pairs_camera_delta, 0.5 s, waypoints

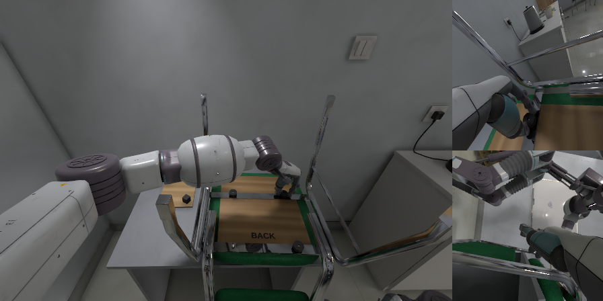R 320 449 582, -69 -6 72, -72 8 -69, 0, tips 83 118 98, 33 101 130, 7 105 137. L 227 162 741, 1 82 58, -84 32 -44, 2, tips 6 -42 153, 39 -73 155, 9 -56 87. Base. Head 0 35. Camera 1400, 0 -81 -58

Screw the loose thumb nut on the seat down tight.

R: position x=+0 y=+0 z=+0 thumb thumb_x=+1 thumb_y=+0 thumb_z=+0 index index_x=+0 index_y=+0 index_z=+0 middle middle_x=+0 middle_y=+0 middle_z=+0 | L: position x=+0 y=+1 z=+1 rotation rx=+0.0 ry=+0.0 rz=+0.0 grip=+10 thumb thumb_x=+4 thumb_y=+8 thumb_z=+0 index index_x=-5 index_y=-8 index_z=+0 middle middle_x=+0 middle_y=+0 middle_z=-1 | base forward=+0 left=+0 turn_left=+0.0
